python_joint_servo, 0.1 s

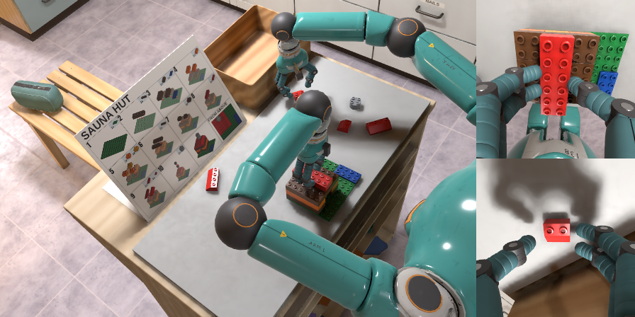R joints 122 48 -93 50 104 -94 -28, 654 -235 913, -7 -10 -99, 57 81 -12, 43, tips 0 -31 145, 12 30 147, -12 29 146. L joints 131 50 -79 108 -71 89 -1, 426 26 967, 0 2 -100, 4 -100 -2, 26, tips 0 21 145, 12 -22 146, -12 -22 146. Torso joints 384. Base. Camera 46 583 1951, 45 -40 -80, -77 -63 -13
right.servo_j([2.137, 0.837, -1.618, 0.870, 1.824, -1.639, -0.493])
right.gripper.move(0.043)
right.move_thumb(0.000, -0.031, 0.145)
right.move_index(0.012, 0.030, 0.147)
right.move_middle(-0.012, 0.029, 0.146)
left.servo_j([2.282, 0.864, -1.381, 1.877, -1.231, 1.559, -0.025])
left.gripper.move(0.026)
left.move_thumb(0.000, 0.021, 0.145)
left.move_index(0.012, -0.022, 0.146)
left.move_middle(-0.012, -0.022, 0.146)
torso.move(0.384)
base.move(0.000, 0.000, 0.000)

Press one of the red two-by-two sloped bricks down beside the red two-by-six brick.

right.servo_j([2.117, 0.837, -1.615, 0.881, 1.815, -1.620, -0.483])
right.gripper.move(0.038)
right.move_thumb(0.000, -0.028, 0.145)
right.move_index(0.012, 0.027, 0.147)
right.move_middle(-0.012, 0.026, 0.146)
left.servo_j([2.277, 0.863, -1.384, 1.880, -1.237, 1.554, -0.022])
left.gripper.move(0.011)
left.move_thumb(0.000, -0.003, 0.134)
left.move_index(0.012, -0.004, 0.140)
left.move_middle(-0.012, -0.002, 0.139)
